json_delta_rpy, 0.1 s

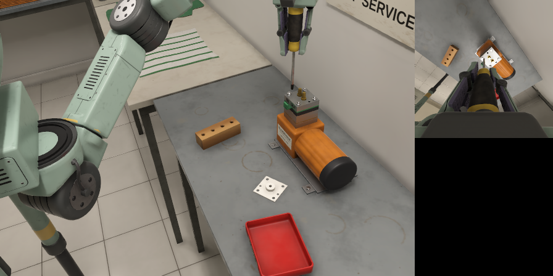R 765 91 283, -1 0 -100, 72 -70 0, 24. Base. Camera 375 -552 665, 19 74 -64, 93 -34 -11

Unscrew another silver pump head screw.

{"arm": {"position": {"x": 2.6, "y": 0.2, "z": 0.0}, "rotation": {"roll": 0.0, "pitch": 0.1, "yaw": -12.3}, "grip": 0.00}}
